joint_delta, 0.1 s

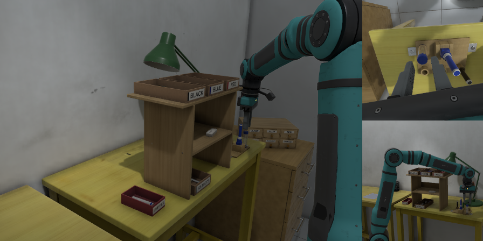R joints 3 9 101 0 70 -60, 732 -38 100, 0 0 -100, -83 55 0, 30. Camera -338 393 451, 95 -14 -29, -14 -99 4

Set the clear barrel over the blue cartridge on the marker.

R500502506501493501500
